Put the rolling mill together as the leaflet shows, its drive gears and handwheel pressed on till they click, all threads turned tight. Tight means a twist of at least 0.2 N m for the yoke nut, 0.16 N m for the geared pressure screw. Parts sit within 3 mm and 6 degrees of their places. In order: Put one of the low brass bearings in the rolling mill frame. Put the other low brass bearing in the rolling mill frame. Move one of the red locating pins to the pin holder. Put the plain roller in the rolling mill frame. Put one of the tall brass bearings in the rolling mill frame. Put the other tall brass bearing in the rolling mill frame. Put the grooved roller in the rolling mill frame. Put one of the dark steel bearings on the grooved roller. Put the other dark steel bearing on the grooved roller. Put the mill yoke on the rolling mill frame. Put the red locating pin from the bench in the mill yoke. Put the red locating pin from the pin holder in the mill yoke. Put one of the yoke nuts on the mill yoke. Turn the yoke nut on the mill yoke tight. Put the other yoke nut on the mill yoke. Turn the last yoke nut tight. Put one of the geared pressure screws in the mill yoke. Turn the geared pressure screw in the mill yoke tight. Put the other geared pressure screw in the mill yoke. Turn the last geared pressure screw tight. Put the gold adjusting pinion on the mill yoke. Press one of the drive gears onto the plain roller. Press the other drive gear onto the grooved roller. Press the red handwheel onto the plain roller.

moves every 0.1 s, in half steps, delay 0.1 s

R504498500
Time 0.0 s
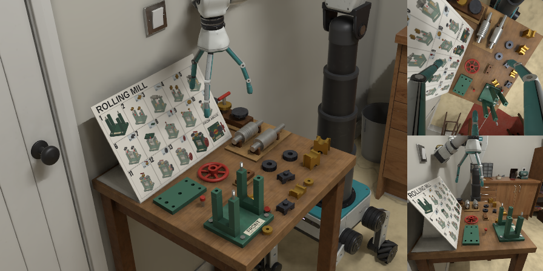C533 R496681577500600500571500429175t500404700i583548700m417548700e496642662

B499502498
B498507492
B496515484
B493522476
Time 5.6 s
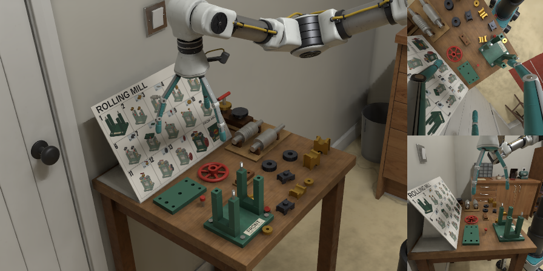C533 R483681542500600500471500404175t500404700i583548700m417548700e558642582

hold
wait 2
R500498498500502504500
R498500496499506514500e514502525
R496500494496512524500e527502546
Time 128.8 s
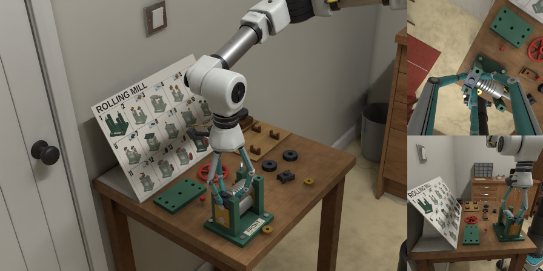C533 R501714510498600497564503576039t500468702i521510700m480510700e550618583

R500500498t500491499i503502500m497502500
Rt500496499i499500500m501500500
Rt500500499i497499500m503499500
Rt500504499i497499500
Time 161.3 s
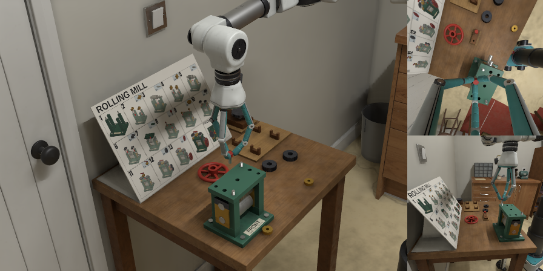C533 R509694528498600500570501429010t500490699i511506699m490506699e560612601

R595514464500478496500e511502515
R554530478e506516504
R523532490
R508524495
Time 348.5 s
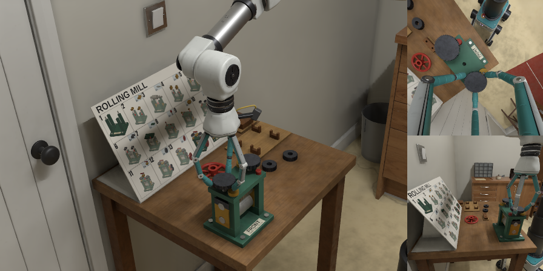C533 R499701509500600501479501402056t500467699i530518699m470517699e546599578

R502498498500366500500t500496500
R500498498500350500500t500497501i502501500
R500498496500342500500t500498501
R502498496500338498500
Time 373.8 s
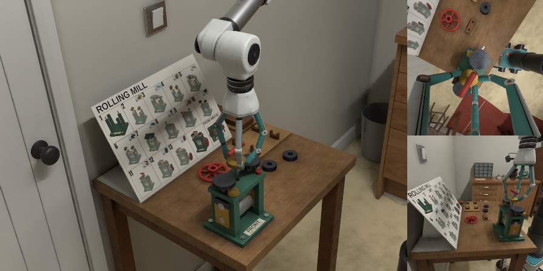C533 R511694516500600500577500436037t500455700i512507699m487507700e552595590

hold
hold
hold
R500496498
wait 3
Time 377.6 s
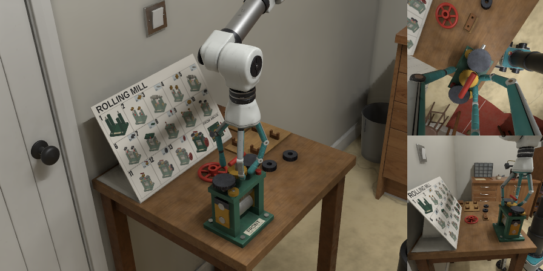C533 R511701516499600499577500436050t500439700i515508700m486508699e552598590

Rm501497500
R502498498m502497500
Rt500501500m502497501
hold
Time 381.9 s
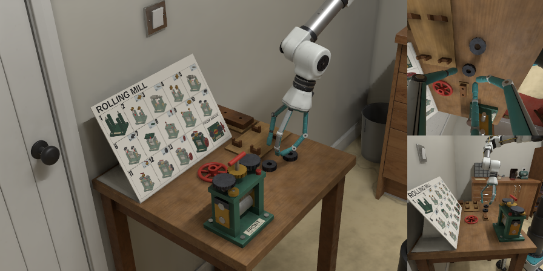C533 R541729576469594485544500410037t500443700i508504699m492504699e616610637

R485550489500498500500
R479568485
R479568487
R485550491e465524486
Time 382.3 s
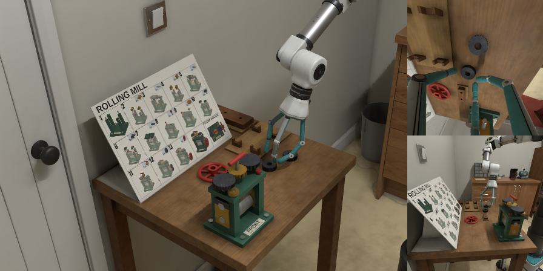C533 R538736575470594484545500411037t500443700i508504699m492504699e611613635

R490530495
hold
R498504500
hold
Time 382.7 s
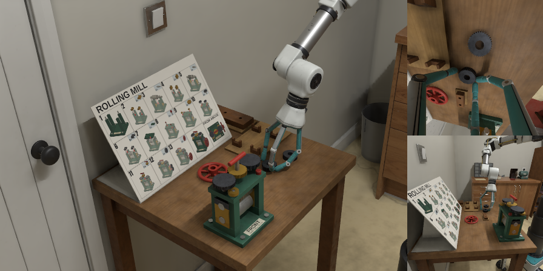C533 R536742574469594484545500411037t500443700i508504699m492504699e607616633

hold
hold
Rt500520500
Ri500500501
Rt500518500
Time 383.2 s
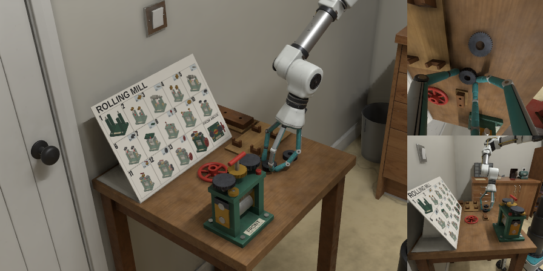C533 R536742575469594484545500411030t500454700i508505699m493505699e606616633

Rt500520498i500498501m500497500
Rt500522497i499495500m500494500
Ri499491498m501490499
Ri499485496m503484497
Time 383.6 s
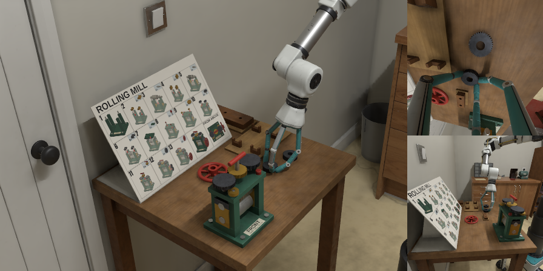C533 R536742575469594484545500411031t500460701i508509701m491510701e607616633

Ri499482494m504480495
Ri498481494m507478493
hold
hold
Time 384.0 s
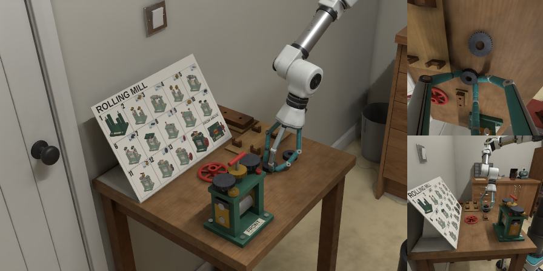C533 R536742574469594484545500411030t500457701i510505699m492505699e606616633

hold
R506478498498504500500
R508460497494512500500
R505452486476538500500
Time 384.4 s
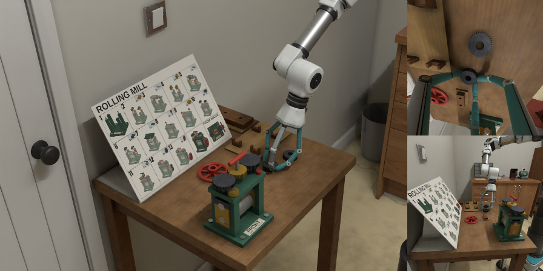C533 R537740575469594484543499410030t500456701i510504699m493504699e608615634

R498458472454566499500
R494472466436588494500e559516512
R490482465425600489500e557520510
R490488467419602484500
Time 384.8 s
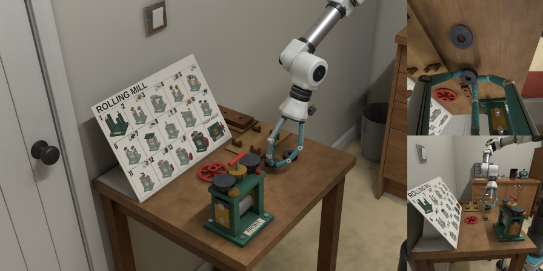C533 R536735570464590474511476403030t500456701i510503699m493504699e615616636

R490490469415600480500
R490492471417592478500
R489496479422584475500
R489498481426576473500
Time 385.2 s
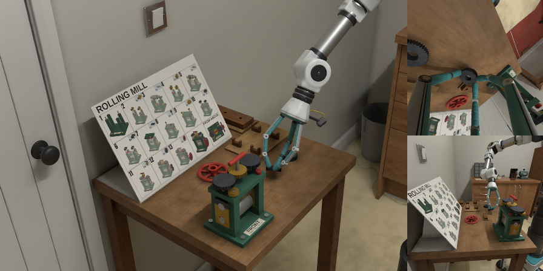C533 R533733564455577455456437436030t500455701i510503699m493504699e625623636

R491498483426572471500
R493498480422568469500
R494498478416568462500
R492498473407568456500
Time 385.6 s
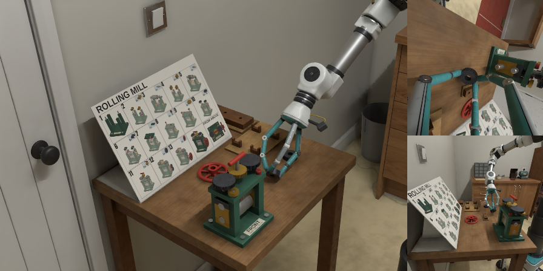C533 R532732561449567445431431480030t500455701i510503699m493504699e633632634

R490498469401568449500
R488500467398564445500
R485498461400556443500
R483498459406548443500
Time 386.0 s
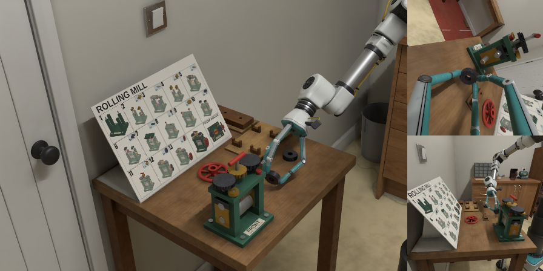C533 R530731555443547432418464544030t500455701i510503699m493504699e641646628

R481498459427534455500
R481496461450522471500
R484496469
R488496477
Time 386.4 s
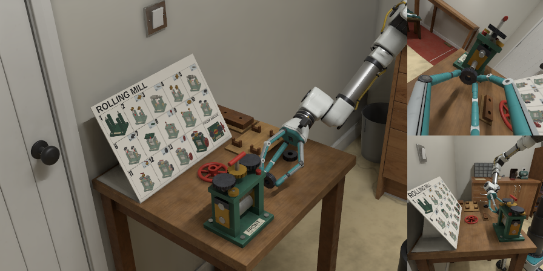C533 R527731549441535427422497562030t500455701i510503699m493504699e639651625

hold
R497498492
hold
R500498496500500500500
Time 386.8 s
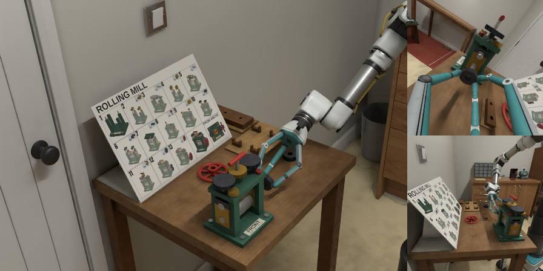C533 R525731547440534427423500563030t500455701i510503699m493504699e638653624

hold
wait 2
R498498498498496502500
R496498496
R493498491
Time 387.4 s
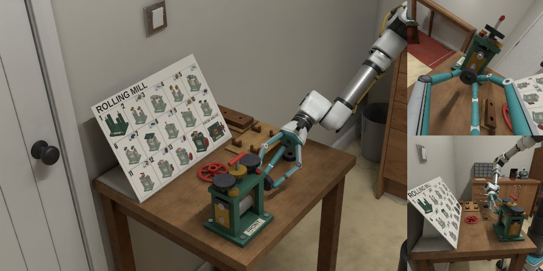C533 R525731547441533426422500562030t500455701i510503699m493504699e637653624

R493498487
R493498485
R493498485
R493496487
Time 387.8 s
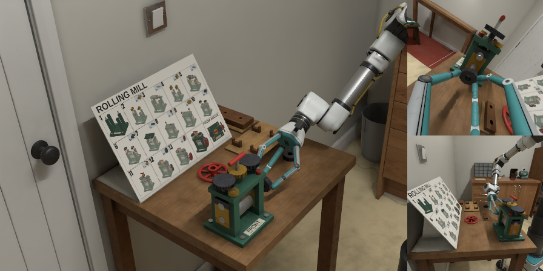C533 R523731545441533426422500562030t500455701i510503699m493504699e636654623

R493496487
R495496490
R495496490
R495498490
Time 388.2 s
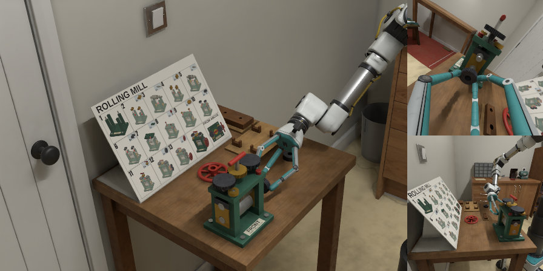C533 R522731544441533426422500562030t500455701i510503699m493504699e635655623

hold
R498498494
hold
hold
R500496496
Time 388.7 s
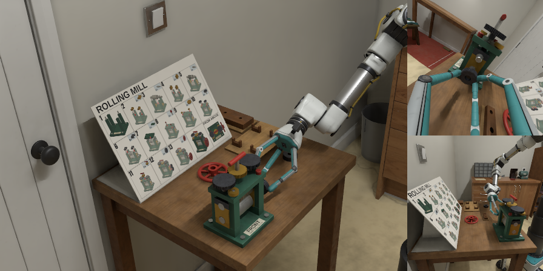C533 R522731543441533426422500562030t500455701i510503699m493504699e634655623

R497496492
R495496490
R493498487
R493498487
R493498485
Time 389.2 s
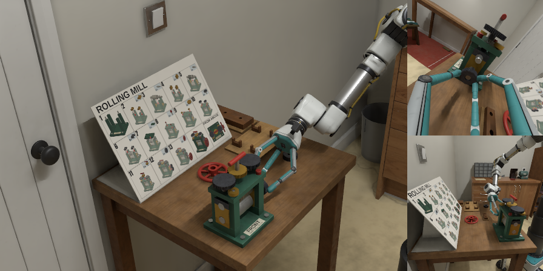C533 R521731542441533426422500562030t500455701i510503699m493504699e633656622

R493496485
R493496485
R493496487
R493498487
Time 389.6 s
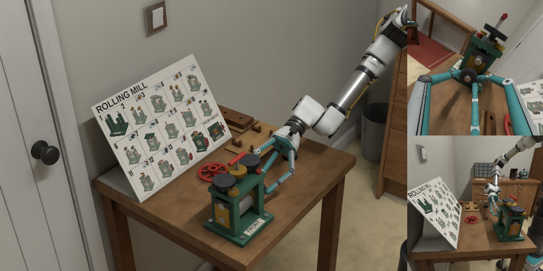C533 R519731540441533426422500562030t500455701i510503699m493504699e632657621

R491498487
R491498487
R491496485
R493496485
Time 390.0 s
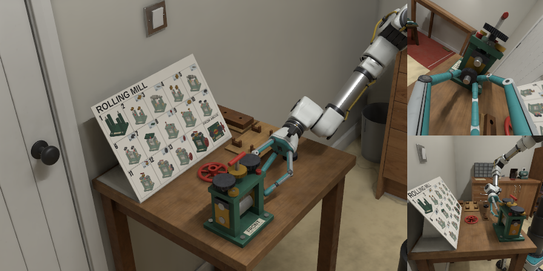C533 R518731539441533426422500562030t500455701i510503699m493504699e631657621

R493496485
R493496485
R493496485
hold
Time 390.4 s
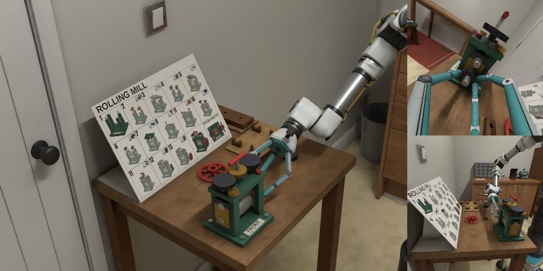C533 R517731538441533426422500562029t500455701i510503698m493503699e630658620

hold
R499498492
R502498494
hold
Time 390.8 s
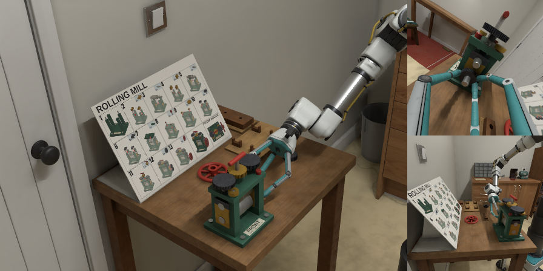C533 R517731538442533426421500562030t500455701i510503698m493503699e629658620

hold
R500496494
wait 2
Rt500480499i499505502m497502500
Rt500476500i499507503m495503500
Rt500476499i499510503m493504500
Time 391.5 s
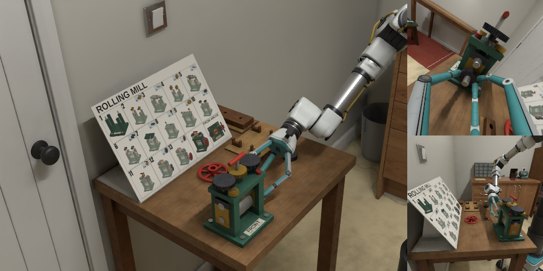C533 R516730538441533426421500562036t500447701i509504699m492504699e629658620

Rt500494499i500503500m495503500
Rt500507500i501496499m501500501
R502500500t500510500i502494498m504498500
Rt500508500i501496499m504498500
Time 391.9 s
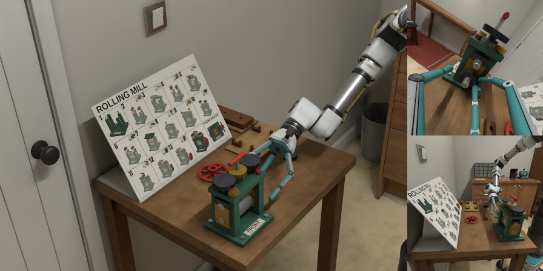C533 R517730537441533426422500562047t500436700i509507700m487507699e630658620

Rt500505500m502499500
Rt500503500
Ri499500500
hold
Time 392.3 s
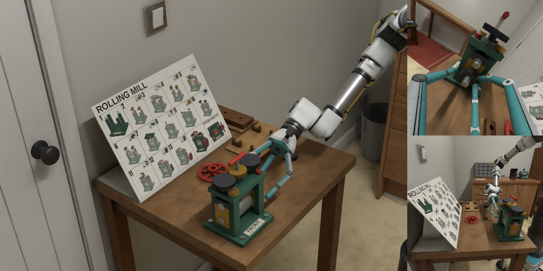C533 R517731537441533426422500562040t500443700i509506700m490505699e630658620

hold
R513490515
R526484534502498502500
R548476561515496509500
R565474579531490518500
R572478583558482532500
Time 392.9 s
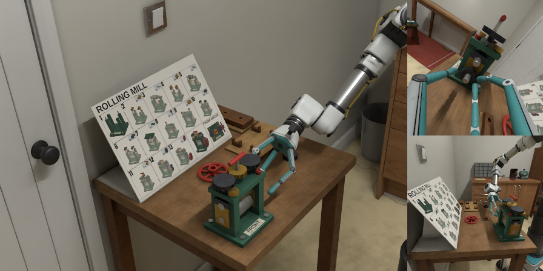C533 R520729542442534426421498561040t500443700i509506699m490505699e633655623

R569484575581472544500
R562488562597460549500t500501499
R550488554603454549500
R541490545595452543500
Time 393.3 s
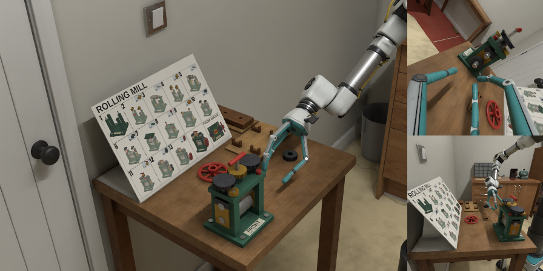C533 R532728556443551436419456538039t500444700i509506699m490505699e643639631

R534492536584454534500e490422529
R530492530574456527500e476424526
R526494526565458522500e468430522
R525494522559460518500e467432520
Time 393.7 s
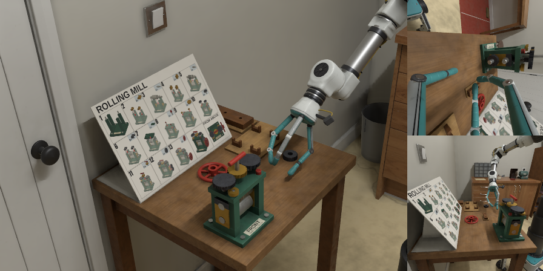C533 R537728563445567450426434493039t500444699i509506699m490505699e640627636

R523494520553460514500e471448512
R521496519553460512500e483456511
R526498524563450510500
R532498530579438511500
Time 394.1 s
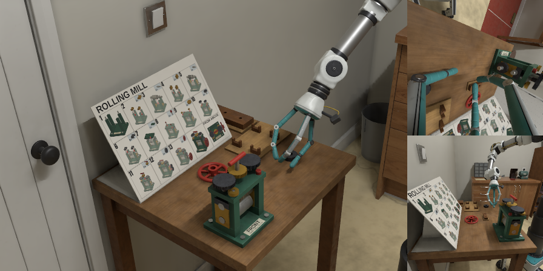C533 R541728567449575459437434458039t500444699i509506699m490505699e636619638

R535496541590426510500
R537496549594418506500
R540496555590414502500
R544496555582416496500e492478503
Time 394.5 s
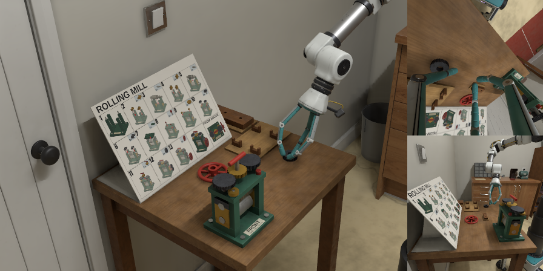C533 R548729574457587478466461414039t500444699i509506699m490505699e635616638

R545496551567430493500
R539496545551446491500
R530498530533466492500
hold
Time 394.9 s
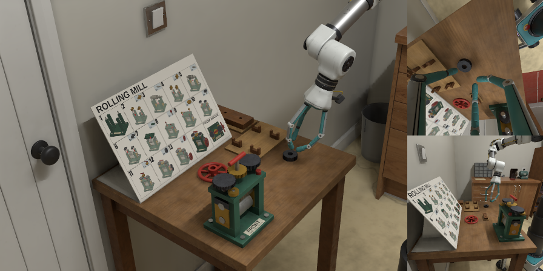C533 R554729584464593495501495400039t500444699i509506699m490505699e635613639

hold
hold
hold
hold
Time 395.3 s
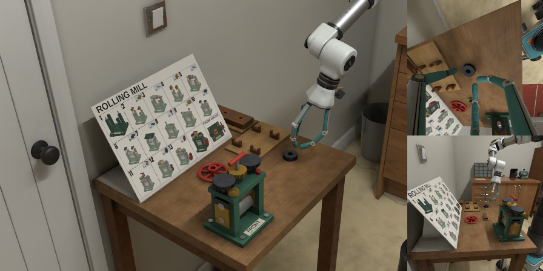C533 R556729585466594498506500400039t500444699i509506699m490505699e635613639

Ri498499500m502499500
hold
Ri499499500
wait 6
R492524497500500502500
R482550497
R476568496
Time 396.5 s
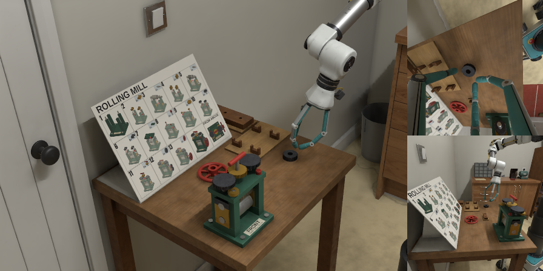C533 R555730585466594498506500400036t500444699i508504699m492504699e635613639

R476566496
R482548499
R490528501e482510497
R496514502e490500499
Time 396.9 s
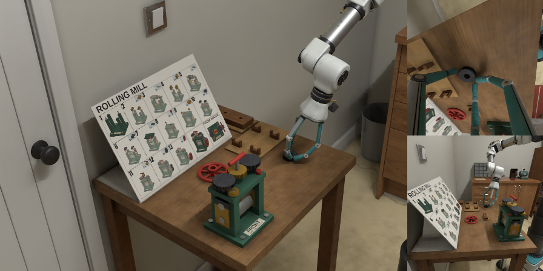C533 R552741585466594498506500400036t500444699i508504699m492504699e627619637

hold
hold
hold
hold
Rt500513500
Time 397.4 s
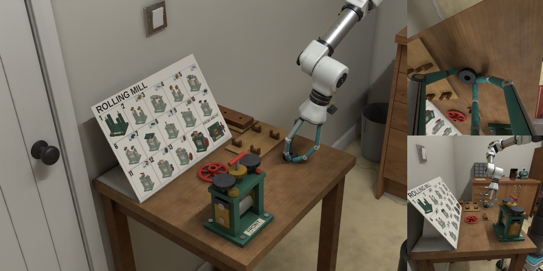C533 R551742586465594498506500400036t500444699i508504699m492504699e626619637

Rt500518500
Rt500517500
Rt500516500
Rt500517499i500496500m501497500
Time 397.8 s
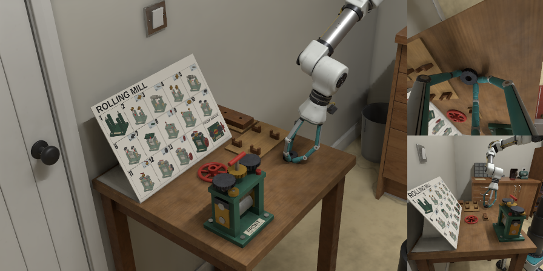C533 R551742586465594498506500400030t500457700i508507700m492507700e626619637

Rt500517498i500492499m501493499
Rt500516498i499487498m502489499
Ri499483497m502486497
Ri497481496m503483496
hold
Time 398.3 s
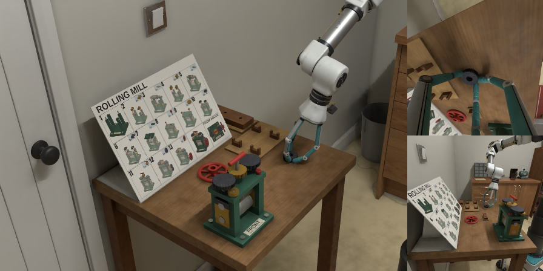C533 R551742586465594498506500400030t500458701i508507700m492506700e626619637

hold
hold
R503480492498504500500
R499464484492510501500
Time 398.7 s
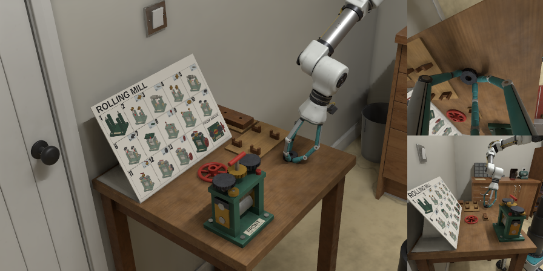C533 R551742586465594498506500400029t500456701i508505700m492504700e626619637

R486454465472534504500
R471456448449558507500
R462464439431578505500
R460468441420588503500e528506500
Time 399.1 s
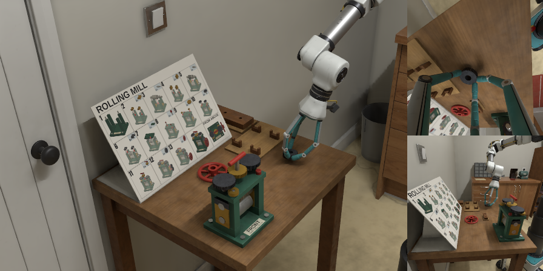C533 R549736581463593492492488401029t500455701i509504700m492504700e629618638

R464472445412590498500e528504500
R467476450408588492500
R469478458413580488500
R470482466421570485500e536532494
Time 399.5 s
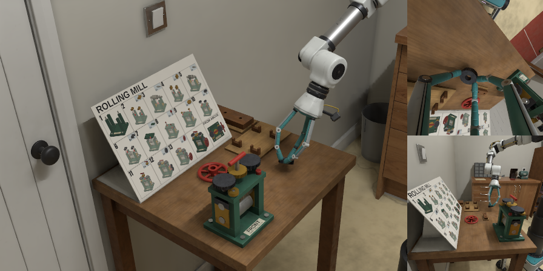C533 R543731570455583468445446436029t500455701i509504700m492503700e633620637

R472484472427562483500e547550489
R476488472429558481500e553562484
R476488472429554479500e554568480
R476488470426554473500e552572475
